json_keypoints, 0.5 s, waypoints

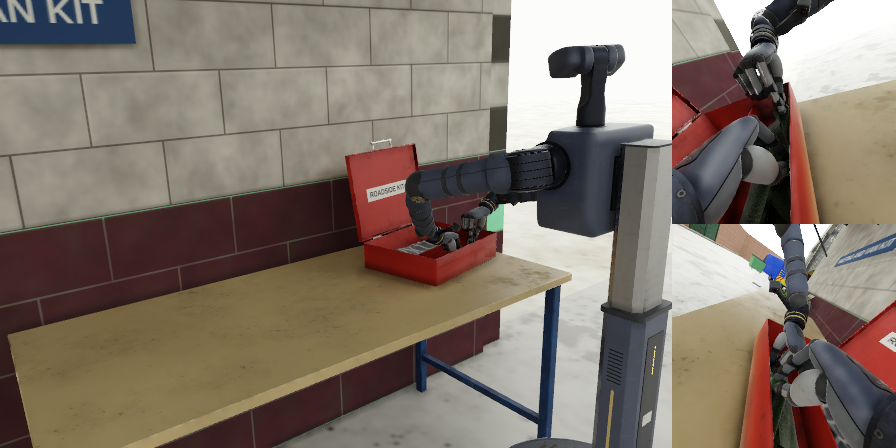R 557 -118 107, -11 38 -92, 8 92 38, 0, tips 15 41 125, 22 55 126, 7 45 63, -10 43 56, -22 42 51. L 551 -48 51, -16 -38 -91, -41 86 -29, 0, tips 16 -38 125, 16 -54 126, 7 -45 63, -10 -43 56, -22 -42 51. Base. Camera -775 1375 697, 80 -54 -25, -56 -82 -4
{"right": {"points": [570.1, -164.4, 216.9, 556.5, -127.6, 103.0, 558.1, -109.1, 110.6], "thumb": [14.7, 41.2, 124.7], "index": [22.2, 55.2, 126.3], "middle": [6.5, 44.8, 63.0], "ring": [-10.1, 42.6, 55.7], "little": [-21.9, 41.9, 50.9]}, "left": {"points": [569.9, -2.0, 159.9, 546.9, -39.5, 47.8, 555.2, -56.8, 53.7], "thumb": [15.7, -38.3, 124.9], "index": [16.5, -53.6, 126.1], "middle": [6.5, -44.9, 62.8], "ring": [-10.0, -43.0, 55.7], "little": [-21.6, -41.6, 51.1]}, "base": [0.0, 0.0, 0.000]}

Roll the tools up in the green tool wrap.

{"right": {"points": [569.8, -164.9, 217.4, 556.2, -128.2, 103.5, 557.8, -109.3, 111.2], "thumb": [16.6, 60.1, 117.3], "index": [19.6, 36.3, 118.5], "middle": [6.5, 44.9, 63.0], "ring": [-10.1, 42.7, 55.4], "little": [-21.5, 41.7, 51.2]}, "left": {"points": [569.6, -2.1, 159.9, 544.0, -34.3, 46.0, 557.4, -62.2, 55.5], "thumb": [15.2, -27.2, 124.4], "index": [15.2, -65.4, 125.3], "middle": [6.6, -43.9, 73.6], "ring": [-9.9, -41.4, 62.4], "little": [-20.6, -39.4, 58.0]}}
